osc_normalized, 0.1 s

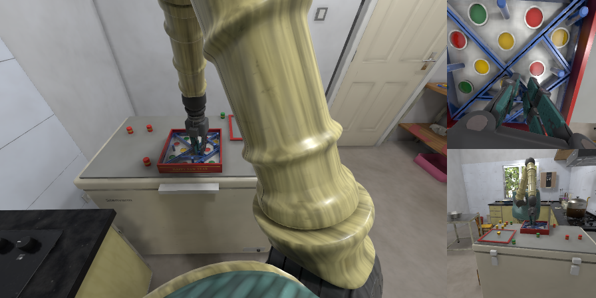R 603 -367 913, 1 0 -100, -82 -57 -1, 18. Base. Head -43 40. Camera 113 -58 1386, 57 -52 -64, -68 -74 0

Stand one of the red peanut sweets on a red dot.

[0.012, 0.005, 0.083, 0.000, 0.001, -0.007, 0.68, 0.000, 0.000, 0.000, 0.000, 0.000]
